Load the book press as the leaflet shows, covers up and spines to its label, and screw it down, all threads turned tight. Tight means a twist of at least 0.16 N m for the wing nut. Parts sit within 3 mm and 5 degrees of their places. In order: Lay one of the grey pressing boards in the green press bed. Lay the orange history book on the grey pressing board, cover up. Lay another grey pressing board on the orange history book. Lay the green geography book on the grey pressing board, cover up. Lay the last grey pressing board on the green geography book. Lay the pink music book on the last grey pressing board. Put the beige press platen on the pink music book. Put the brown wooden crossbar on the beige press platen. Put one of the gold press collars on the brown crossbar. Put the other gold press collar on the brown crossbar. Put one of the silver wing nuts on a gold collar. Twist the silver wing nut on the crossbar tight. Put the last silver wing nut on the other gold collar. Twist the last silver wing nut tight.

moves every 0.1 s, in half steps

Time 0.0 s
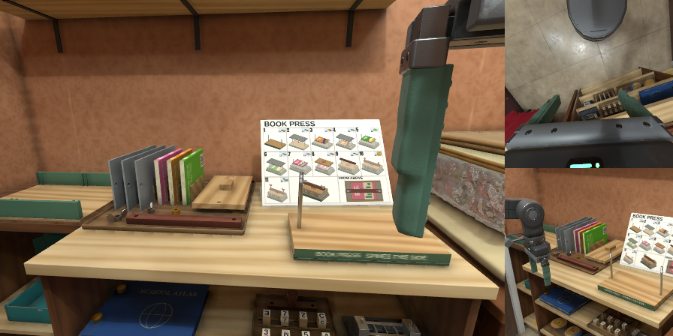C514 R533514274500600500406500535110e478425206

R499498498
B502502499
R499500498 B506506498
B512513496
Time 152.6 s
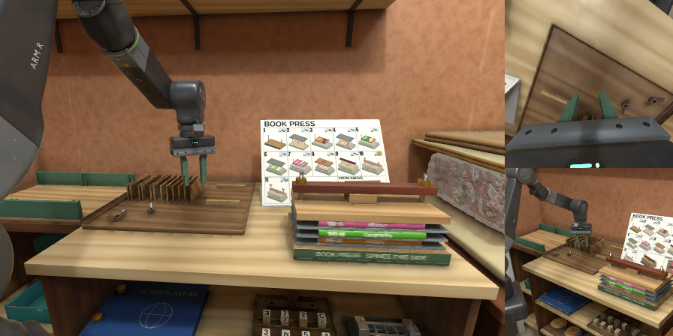C514 R459552419499600501412500452037e435438348

R386528517498474501500
R388528519500474500500
R394524517500476500500
R404522513500478500500
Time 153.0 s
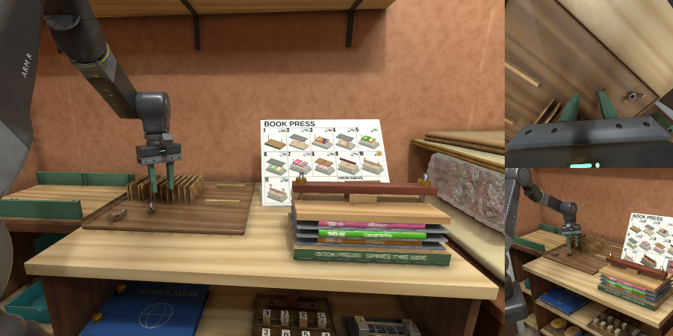C514 R434559423500600499423499436037e423441352

R427516509501484502500
R451510504501488502500
R477504501
hold
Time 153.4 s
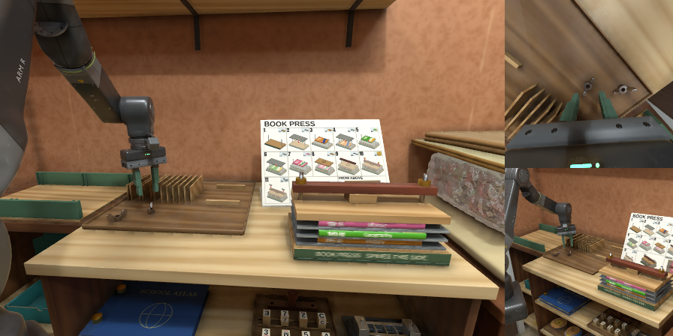C514 R422561425500600500430500429037e418443354

hold
R500498497
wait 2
R503498497
R505498496
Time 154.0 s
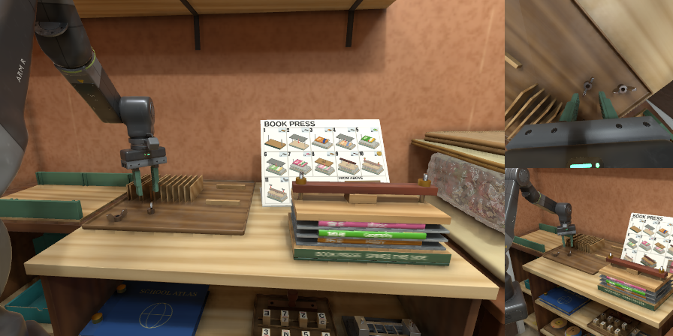C514 R422561425500600500430500429037e418443354

hold
hold
hold
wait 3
R502514499502514499500
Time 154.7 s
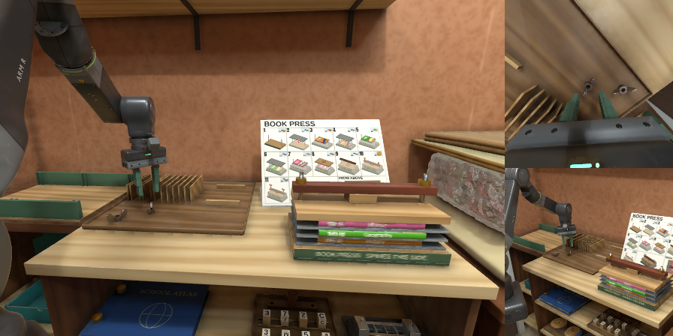C514 R423562425500600500429500430037e418443354

R503532497502526499500
R503550497500522500500
R502560499500512500500
R502552499
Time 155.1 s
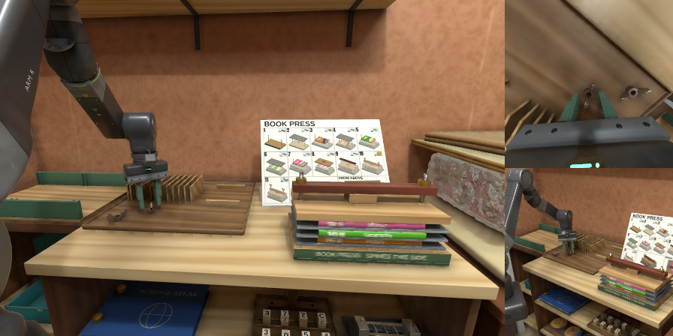C514 R423573425500600500420500440037e417448360

R500534497
R500514497
R500502497
hold
hold
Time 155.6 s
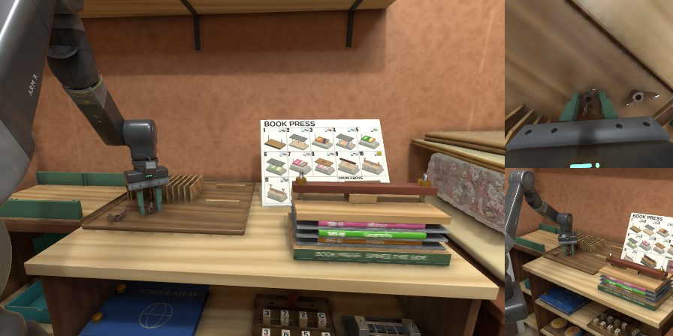C514 R423577425500600500420500440037e417450362

R502498499500502500463
hold
hold
hold
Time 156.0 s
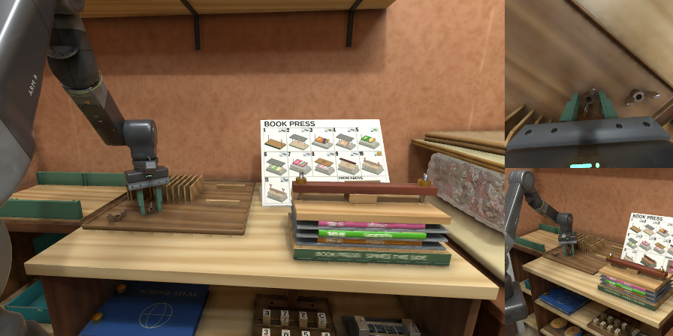C514 R423577425500600500419500441028e417450362

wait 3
R500498497
hold
hold
R500472497
R503444497
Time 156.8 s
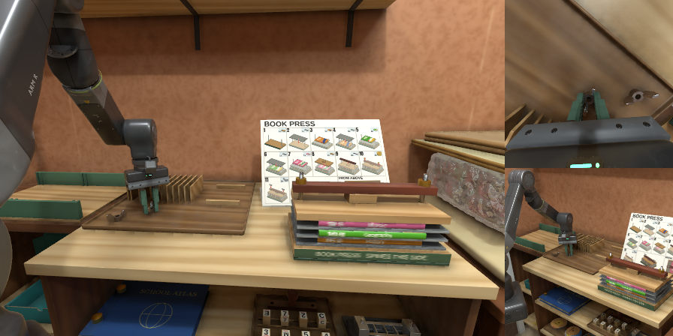C514 R423575425500600500419500441019e417449361

R518420493500502500500
R537410487500508500500
R566416479498516501500
R590432471497520500500
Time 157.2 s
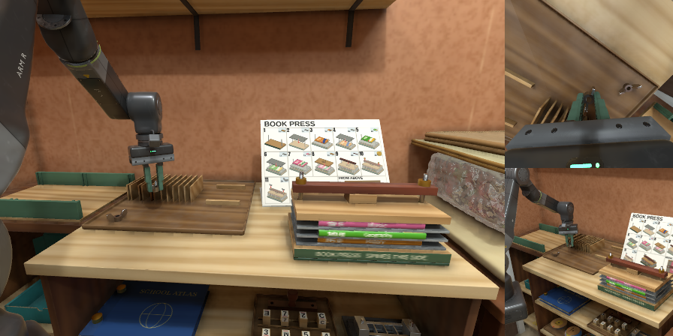C514 R429559423500600500417500444019e422440351

R606446468497524500500
R611450464497526500500
R612454463499526498500
R611456461499524498500
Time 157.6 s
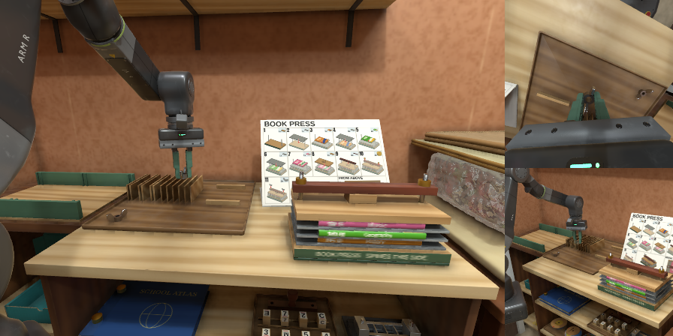C514 R455546415499600498407499463019e433435343

R611458461500524500500
R611458461500526500500
R611458461499526498500
R613460460499526498500
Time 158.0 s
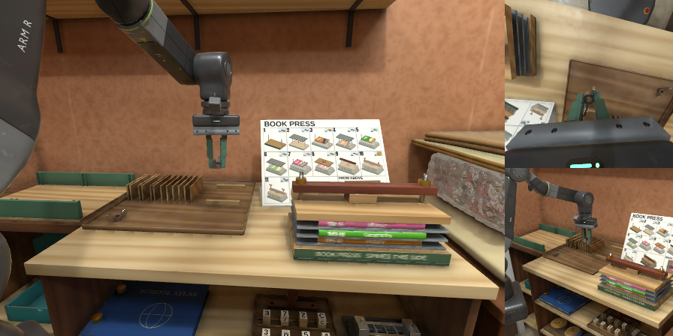C514 R479537407499600498402498481019e442433336

R613460460500526497500
R611460458502526499500
R611462458502526499500
R610466457500526497500
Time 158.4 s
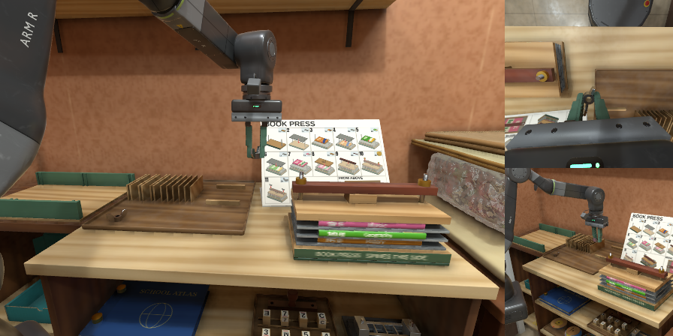C514 R504528398499600499400499501019e451433332

R607474459500524497500
R598486461502522499500
R570510472502518499500
R538528483500510497500
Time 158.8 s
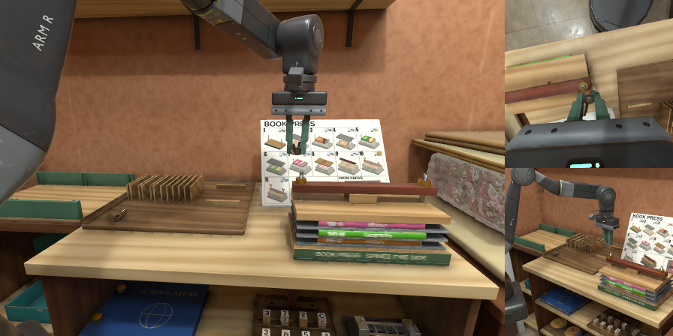C514 R525526390499600500402499518019e460435332

R515538493499504498500
R503534497
R497520500
R496506498
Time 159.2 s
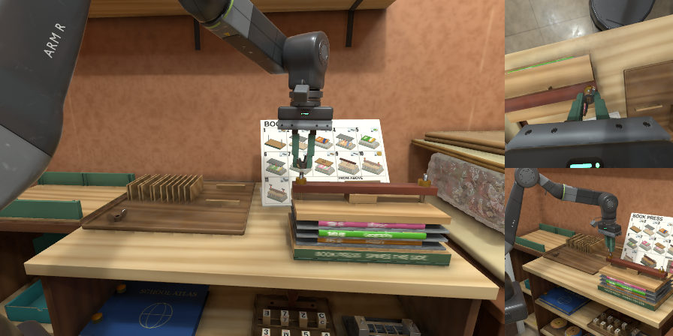C514 R527533389500600500402500520019e462437334

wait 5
R497498500
hold
R497498500
hold
hold
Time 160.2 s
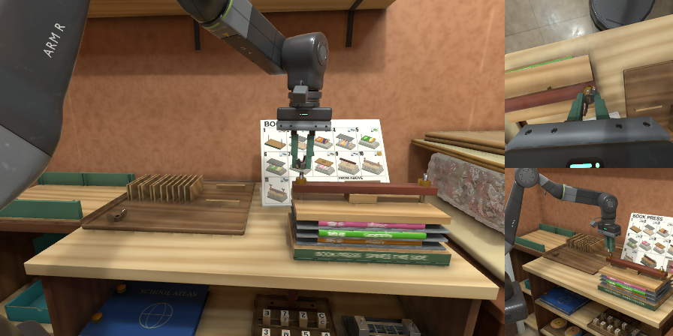C514 R526533389500600500402500519019e462437334

R500502500502500499500
R500506500
R499508498
R499508498
